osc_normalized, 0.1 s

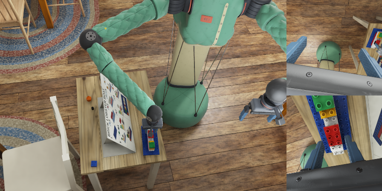R 713 -338 97, 0 0 -100, 11 -99 0, 44. L 836 77 524, 0 0 -100, 0 -100 0, 110. Base. Camera 1369 -427 1467, -55 2 -84, -3 100 5

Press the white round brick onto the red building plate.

[-0.004, -0.001, 0.159, 0.000, 0.000, 0.000, 0.02, 0.000, 0.000, 0.000, 0.000, 0.000, 0.000, -1.00, 0.000, 0.000, 0.000]
